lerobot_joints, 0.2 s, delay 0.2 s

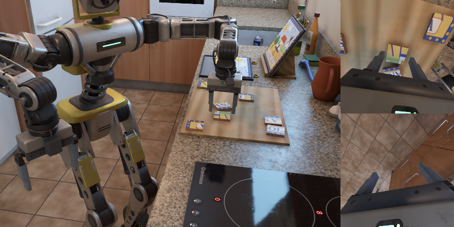R joints -32 118 22 101 111 -73 21, 410 -397 72, 0 0 -100, 0 100 0, 110. L joints 92 50 -91 105 -89 90 -1, 440 215 45, 0 0 -100, -82 -57 0, 67. Torso joints 399. Base. Camera 1072 -652 584, -63 62 -47, 69 72 1
{"right_j1.pos": -32.5, "right_j2.pos": 118.3, "right_j3.pos": 22.3, "right_j4.pos": 101.4, "right_j5.pos": 111.4, "right_j6.pos": -73.1, "right_j7.pos": 21.4, "right_grip.pos": 100, "left_j1.pos": 92.2, "left_j2.pos": 50.2, "left_j3.pos": -90.9, "left_j4.pos": 104.7, "left_j5.pos": -88.6, "left_j6.pos": 90.5, "left_j7.pos": -0.8, "left_grip.pos": 61, "t1.pos": 398.9, "forward.pos": 0.0, "left.pos": 0.0, "turn_left.pos": 0.0}

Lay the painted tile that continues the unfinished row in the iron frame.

{"right_j1.pos": -32.5, "right_j2.pos": 118.3, "right_j3.pos": 22.3, "right_j4.pos": 101.4, "right_j5.pos": 111.4, "right_j6.pos": -73.1, "right_j7.pos": 21.4, "right_grip.pos": 100, "left_j1.pos": 91.1, "left_j2.pos": 50.1, "left_j3.pos": -91.3, "left_j4.pos": 103.9, "left_j5.pos": -89.2, "left_j6.pos": 89.6, "left_j7.pos": -1.6, "left_grip.pos": 61, "t1.pos": 398.9, "forward.pos": 0.0, "left.pos": 0.0, "turn_left.pos": 0.0}
